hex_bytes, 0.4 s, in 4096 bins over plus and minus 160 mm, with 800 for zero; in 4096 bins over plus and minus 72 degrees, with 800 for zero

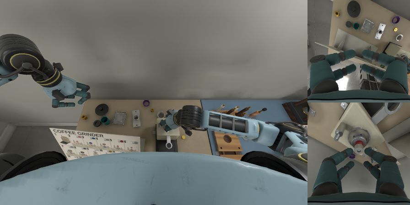R 73 575 196, -25 93 25, -71 0 -71, 25, tips 18 -20 131, 19 21 131, -19 20 131, -19 -19 131. L -298 397 216, 0 100 0, 94 0 34, 11, tips 19 14 109, 19 -13 109, -19 -13 109, -19 13 109. Base. Head 0 62. Camera 1524, 0 88 47, 100 0 0

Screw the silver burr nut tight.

82E87F7B76137B535DC878008008008008008008008008008007F38027FE8047FF800800800E75800800800800800800800800800800800800800800800800800
